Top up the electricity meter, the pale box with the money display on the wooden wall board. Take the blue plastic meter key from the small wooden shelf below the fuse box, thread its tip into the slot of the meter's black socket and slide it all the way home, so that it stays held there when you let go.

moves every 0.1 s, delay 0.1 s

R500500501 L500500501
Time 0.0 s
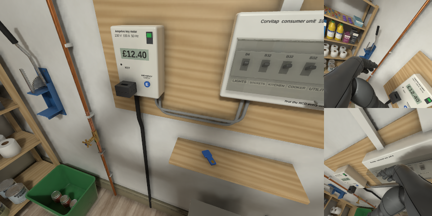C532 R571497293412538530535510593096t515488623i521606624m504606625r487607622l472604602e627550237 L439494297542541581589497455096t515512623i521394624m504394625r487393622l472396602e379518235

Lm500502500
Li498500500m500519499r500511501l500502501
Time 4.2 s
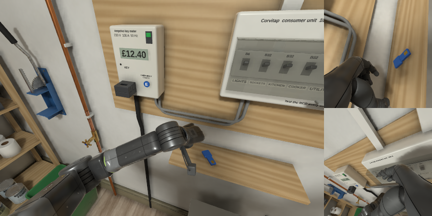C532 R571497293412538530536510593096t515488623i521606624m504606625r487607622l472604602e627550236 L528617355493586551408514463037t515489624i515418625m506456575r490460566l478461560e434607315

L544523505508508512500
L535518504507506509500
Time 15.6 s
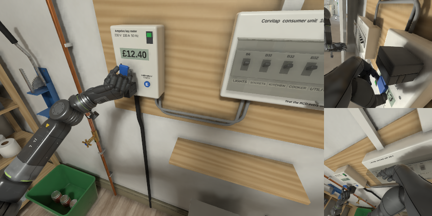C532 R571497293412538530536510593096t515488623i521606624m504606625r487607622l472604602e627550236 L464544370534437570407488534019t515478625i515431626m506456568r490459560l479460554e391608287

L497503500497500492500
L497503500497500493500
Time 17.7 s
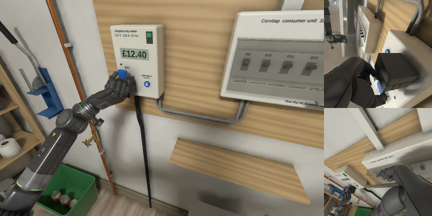C532 R571497293412538530536510593096t515488623i521606624m504606625r487607622l472604602e627550236 L462548371526436572406500535021t514479625i515429626m506456568r490459560l479460554e396616285

Lt500503500i500497500
Lt501505500i500494500m500500502r500500502l500500502
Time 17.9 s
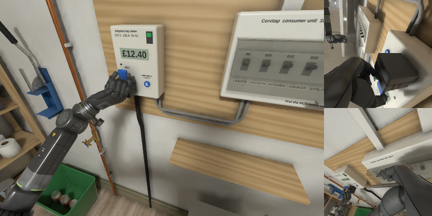C532 R571497293412538530536510593096t515488623i521606624m504606625r487607622l472604602e627550236 L462548371526436572406500535023t514480624i515428626m506456568r490459560l479460554e396616285

Lt501503500i500495500m500501504r500501503l500501503
Lm500501505r500501504l500502503
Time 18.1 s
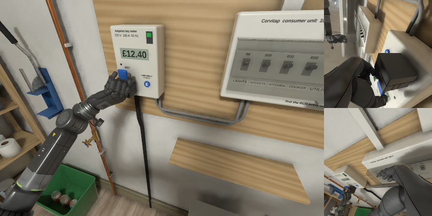C532 R571497293412538530536510593096t515488623i521606624m504606625r487607622l472604602e627550236 L462548371526436572406500535026t514482624i515425626m506456568r490459560l479460555e396616285

Lr500501503l501501503
L499496497t500504500i500497500m500500502r500500502
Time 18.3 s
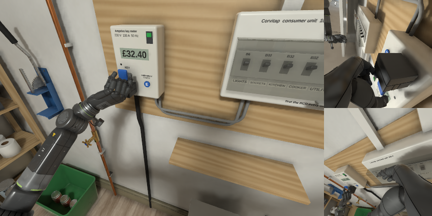C532 R571497293412538530536510593096t515488623i521606624m504606625r487607622l472604602e627550236 L462548371526436572406500535029t515483624i515423626m506457572r490460563l478461557e396616285

L497490492t500509500i500491500r500500502
L494482483t500514500i500486500l500500501
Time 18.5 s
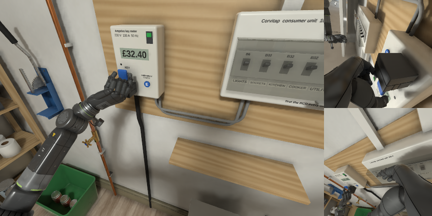C532 R571497293412538530536510593096t515488623i521606624m504606625r487607622l472604602e627550236 L462548371526436572406501535030t515484624i515422626m506457573r490460565l479461559e396616284

L491473474t501517500i500484500
L489466468t500517500i500484499m500500501
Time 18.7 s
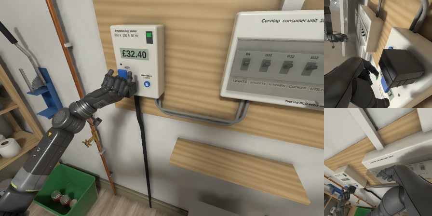C532 R571497293412538530536510593096t515488623i521606624m504606625r487607622l472604602e627550236 L461546369526436572406500535038t515489625i515416626m506457574r490460565l479461559e393614283

L488464466t500515498i500486497
L490467469i500492498
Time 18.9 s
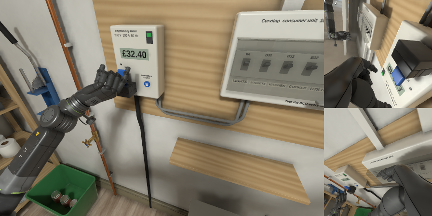C532 R571497293412538529535510593096t515488623i521606624m504606625r487607622l472604602e627550236 L459538362526436572406500535059t515504625i515402626m506457574r490460566l479461560e388610281

L492474476
L495483485
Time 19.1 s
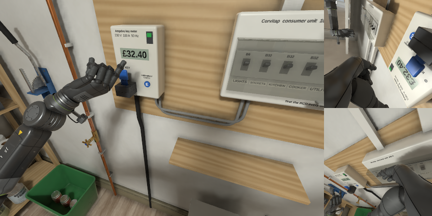C532 R571497293412538529535510593096t515488623i521606624m504606625r487607622l472604602e627550236 L457531355526436572406500535069t515511623i515397625m506457574r490460566l479461560e383605278

L497492493
L500497498
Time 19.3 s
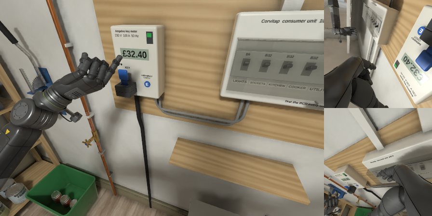C532 R571497293412538530535510593096t515488623i521606624m504606625r487607622l472604602e627550236 L455528352526436572406500535072t515512623i515395624m506457574r490460566l479461560e380602276

hold
hold
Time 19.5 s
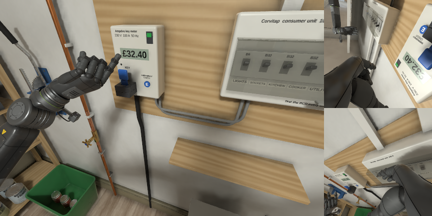C532 R571497293412538530535510593096t515488623i521606624m504606625r487607622l472604602e627550236 L455527351526436572406501535072t515512623i515394624m506457574r490460566l479461560e380602276

hold
hold
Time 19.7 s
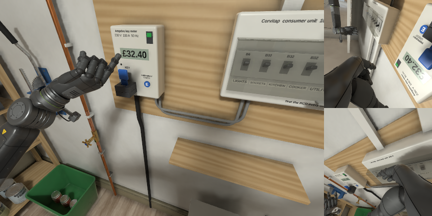C532 R571497293412538530536510593096t515488623i521606624m504606625r487607622l472604602e627550236 L455527351526436572406501535072t515512623i515394624m506457574r490460566l479461560e380602276

L500500500
hold
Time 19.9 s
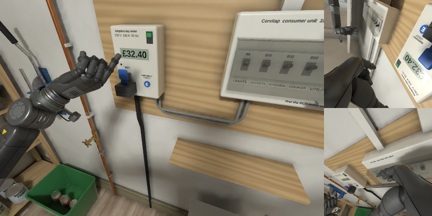C532 R571497293412538530536510593096t515488623i521606624m504606625r487607622l472604602e627550236 L455527351526436572406501535072t515512623i515394624m506457574r490460566l479461560e380602276

hold
hold
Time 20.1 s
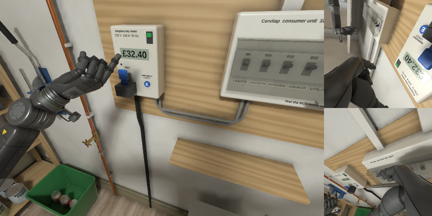C532 R571497293412538530536510593096t515488623i521606624m504606625r487607622l472604602e627550236 L455527351526436572406501535072t515512623i515394624m506457574r490460566l479461560e380602276

hold
hold
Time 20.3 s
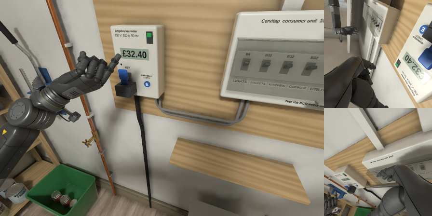C532 R571497293412538530536510593096t515488623i521606624m504606625r487607622l472604602e627550236 L455527351526436572406500535072t515512623i515394624m506457574r490460566l479461560e380602276

hold
hold
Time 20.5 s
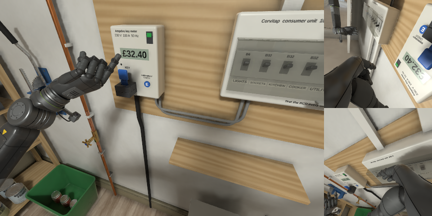C532 R571497293412538530536510593096t515488623i521606624m504606625r487607622l472604602e627550236 L455527351526436572406500535072t515512623i515394624m506457574r490460566l479461560e380602276

hold
hold
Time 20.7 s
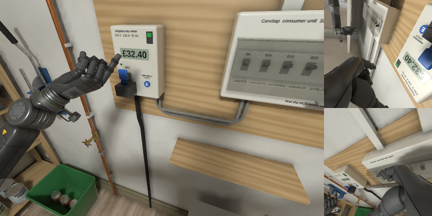C532 R571497293412538530536510593096t515488623i521606624m504606625r487607622l472604602e627550236 L455527351526436572406501535072t515512623i515394624m506457574r490460566l479461560e380602276

hold
hold
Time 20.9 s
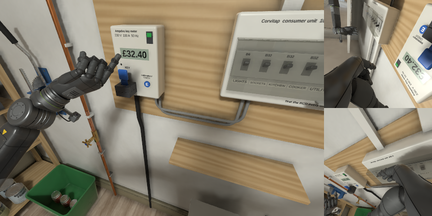C532 R571497293412538530536510593096t515488623i521606624m504606625r487607622l472604602e627550236 L455527351526436572406501535072t515512623i515394624m506457574r490460566l479461560e380602276

hold
hold
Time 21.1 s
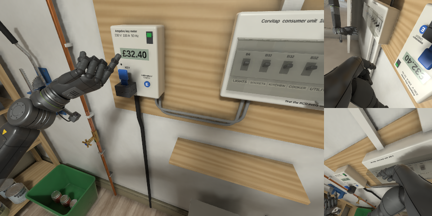C532 R571497293412538530536510593096t515488623i521606624m504606625r487607622l472604602e627550236 L455527351526436572406501535072t515512623i515394624m506457574r490460566l479461560e380602276

hold
hold
